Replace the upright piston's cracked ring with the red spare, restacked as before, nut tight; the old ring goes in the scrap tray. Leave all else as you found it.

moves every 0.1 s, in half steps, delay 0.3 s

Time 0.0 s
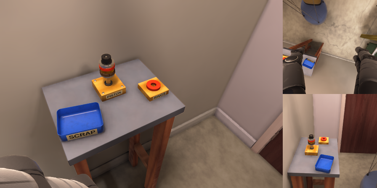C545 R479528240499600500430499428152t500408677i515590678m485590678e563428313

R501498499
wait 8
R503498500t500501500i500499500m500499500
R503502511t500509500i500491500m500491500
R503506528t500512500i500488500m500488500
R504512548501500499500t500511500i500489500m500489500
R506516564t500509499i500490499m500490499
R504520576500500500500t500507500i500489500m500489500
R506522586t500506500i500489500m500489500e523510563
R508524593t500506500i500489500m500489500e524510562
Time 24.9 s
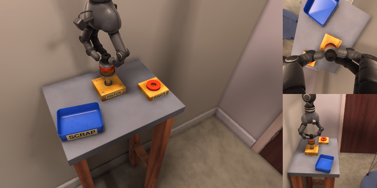C545 R479586374500600501427500569027t500475659i515524661m485524661e584486392

R501498499t500505496i500494496m500493496
Rt500507496i500492496m500491496
R503496497500490500500m500492496e497492494
R503496497500452500500t500507497i500492496m500491496e498474487
R503496497500416500500
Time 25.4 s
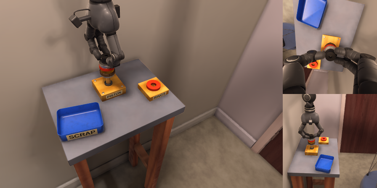C545 R479586374500600500440500580022t500477658i515521661m485522661e584483391

R503496497500404500500e498476487
R503496497500400500500
R501496499500402500500e495474485
R501496499499400499500
R501496499499402499500
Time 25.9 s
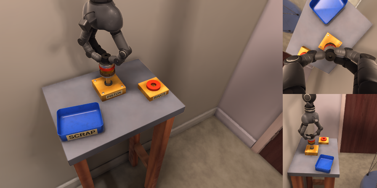C545 R479586374500600501408499540021t500477658i515521660m485522661e584477389

R501496499500400500500e494472480
R501496499500400500500
R499496499500402500500e491472478
R499496499500402500500
R499496499500404500500e490472473
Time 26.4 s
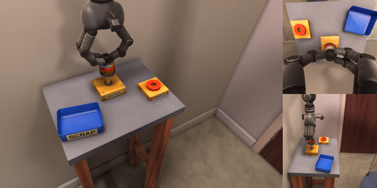C545 R479586374499600500414499449021t500477658i515521660m485522661e584468384

R499496499500402500500
R500496497501402501500e488470469
R500496497500400500500
R500496497500398500500
R498496496500398500500e484470462
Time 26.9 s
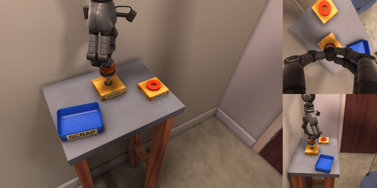C545 R479586374500600499491499400021t500477658i515520660m485522661e583460378

R498494496501398501500
R500494494501400501500
R501496496500398500500e482472458
R501494496500394500500
R501494496500396500500
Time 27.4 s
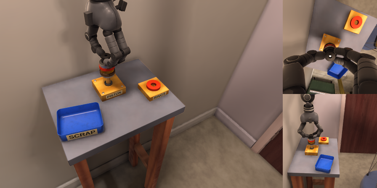C545 R478586374500600499578499437021t500477658i515520660m485522661e580450368

R501494496500402500500e487486473
R503494494500406503500e494496492
R503496494499408501500e499502501
R503496494500408500500e496506504
R503496494500408500500e496506504
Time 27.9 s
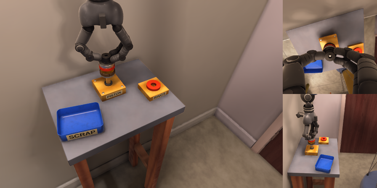C545 R478586374501600500595499530021t500477658i515520660m485521661e576442356

R504496496499408501500e499506504
R504496496499408501500e500506506
R504496496500408500500e499508507
R504496496500420500500t500504499i500496498m500495498e499508507
R506496497500446500500t500501500i500499500m500499500
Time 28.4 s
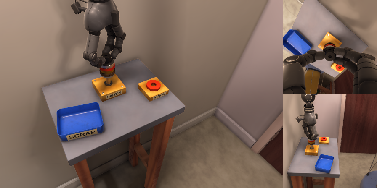C545 R478586374501600500536500593021t500477658i515520660m485521661e576441356

R506496497500472500500t500498500i500501500m500501500e497508506
Rt500497500i500502500m500503500
Rt500496499i500503499m500504499
hold
Rt500499500
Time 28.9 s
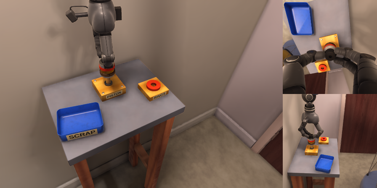C545 R478585374500600501474499597023t500476659i515522661m485522661e577441355

R498496496500500500500i500502500
R498498496500504500500t500501501i500501500
R497498497500542500500e504528534
R499498499500584500500
R501500499500604500500
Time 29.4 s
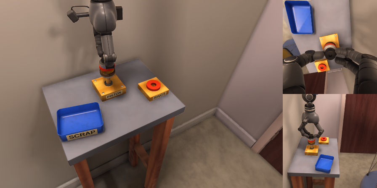C545 R479585374500600501474499597030t500473658i515525660m485525661e577441356

R500498497500608500500
R498496496501604499500
R498496496501602499500
R498498496501602499500
R500500497500600500500e501540531
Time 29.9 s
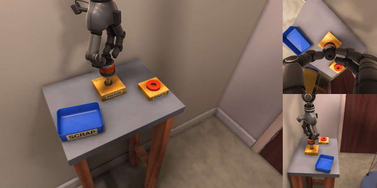C545 R479586374500600500546500589029t500473659i515525660m485526661e580449367

R499498499500600500500
R500498497501602499500
R500498497501602499500
R500498497501598499500e499536524
R500498497501596499500
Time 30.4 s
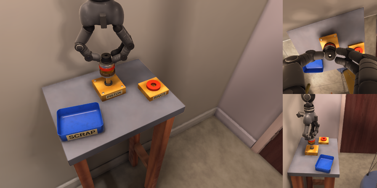C545 R478585374500600499599500511029t500473659i515525660m485526661e583459377

R501498496500596500500
R500498497500596500500e500536520
R500496497501596499500
R500498497501596499500
R501498496501598499500e502534518
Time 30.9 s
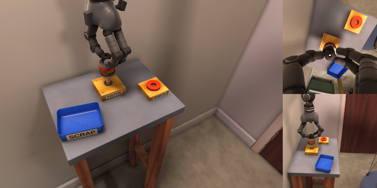C545 R479585374500600499565499424029t500473659i515525660m485526661e584470385

R503498497501596499500
R501498496500596500500
R500498497500598500500e497530511
R501498496501596499500
R500496494501594499500
